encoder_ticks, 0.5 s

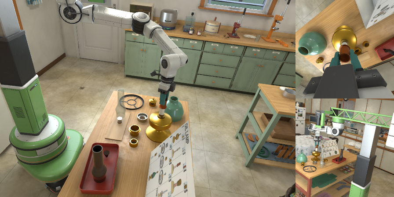R joints -10 87 111 62 -97 -70 -28, 874 -230 249, 0 -1 -100, -40 -92 1, 33. Torso joints 610. Base. Camera 783 -1097 840, 0 83 -56, 99 6 9
1929,3038,3306,2758,942,1252,1734,33,610,0,0,2048

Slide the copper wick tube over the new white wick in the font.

1931,3025,3308,2750,949,1258,1736,28,610,0,0,2048
